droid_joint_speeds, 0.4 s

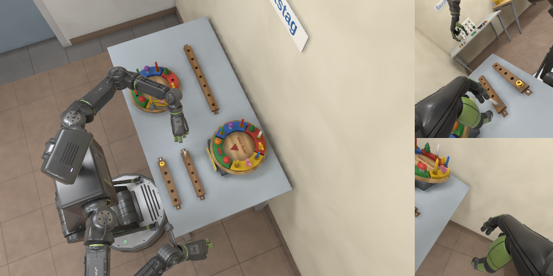R joints 59 111 -64 132 69 -48 44, 351 -432 234, 5 -1 -100, 99 -15 5, 60, tips 15 9 125, 24 84 126, 6 84 125, -10 40 66, -21 39 60. L joints 68 41 -67 95 105 -73 -52, 445 92 178, -2 -6 -100, 16 99 -6, 24, tips 16 -27 124, 24 -66 125, 7 -66 125, -10 -40 66, -21 -39 60. Torso joints 455. Base. Camera 347 -509 1712, 14 33 -93, 93 -37 1

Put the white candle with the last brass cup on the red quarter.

[0.00, 0.01, 0.01, 0.01, 0.01, -0.01, 0.00, 0.37, 0.000, 0.000, 0.000, 0.000, 0.000, 0.000, 0.000, 0.000, 0.000, 0.000, 0.000, 0.000, 0.000, 0.000, 0.000, -0.17, -0.38, -0.17, -0.29, -0.26, 0.25, -0.07, 0.75, 0.000, 0.000, 0.000, 0.000, 0.000, 0.000, 0.000, 0.000, 0.000, 0.000, 0.000, 0.000, 0.000, 0.000, 0.000, -0.002, 0.000, 0.000, 0.000]
